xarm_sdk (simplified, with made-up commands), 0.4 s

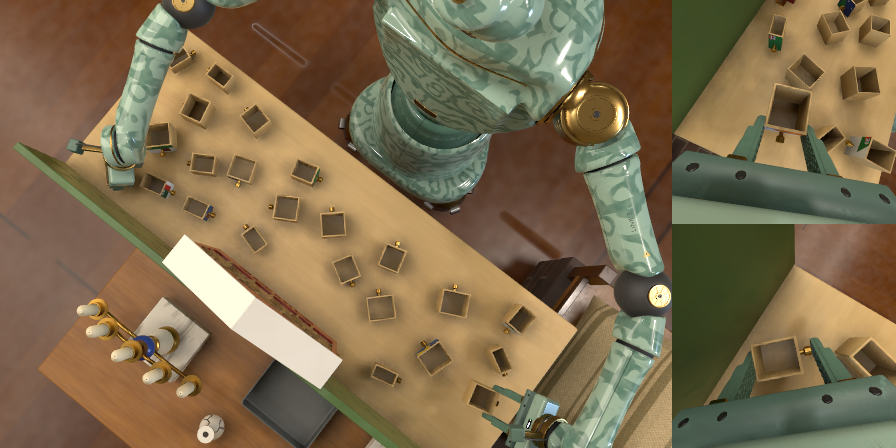R 674 -454 32, 30 -28 -91, -70 -71 -1, 66. L 565 476 106, 13 -54 -83, -97 -25 0, 47. Base. Camera 569 84 1335, -8 -6 -100, -62 79 0
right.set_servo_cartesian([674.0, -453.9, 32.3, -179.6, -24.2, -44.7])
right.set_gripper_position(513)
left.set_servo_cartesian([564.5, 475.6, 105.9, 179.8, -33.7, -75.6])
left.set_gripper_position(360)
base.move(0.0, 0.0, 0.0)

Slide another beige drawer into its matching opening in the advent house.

right.set_servo_cartesian([674.1, -449.6, 21.2, -179.1, -24.3, -59.9])
right.set_gripper_position(433)
left.set_servo_cartesian([565.0, 475.6, 105.7, 179.8, -33.8, -75.6])
left.set_gripper_position(283)
base.move(-0.1, 0.0, 0.0)
